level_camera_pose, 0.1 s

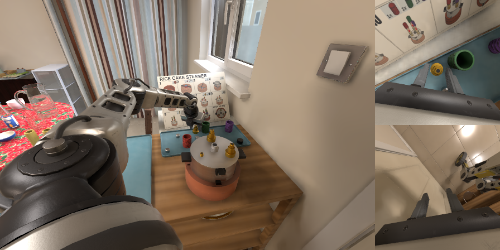R 387 293 -345, 0 100 0, -97 0 24, 44. L 44 450 677, 19 91 37, 89 0 -46, 40. Base. Head 55 33. Camera 487, 0 54 84, 100 0 0
R597573164500600500403500524044 L511613419519591537589500454040 B500500500 E500500

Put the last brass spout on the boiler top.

L511613419519591537589500454000
